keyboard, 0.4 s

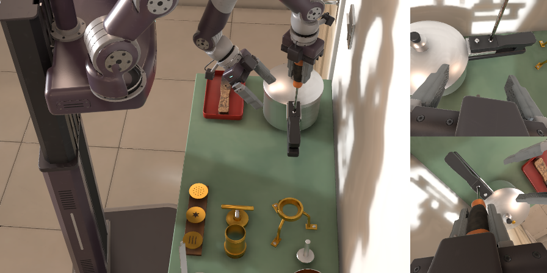R 216 1241 1268, 0 100 0, -79 0 61, 30. L 132 1358 1319, 68 67 -29, -39 1 -92, 93. Base. Camera 1534, -2 76 65, 100 2 0

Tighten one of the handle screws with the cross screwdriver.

R> r4 x9
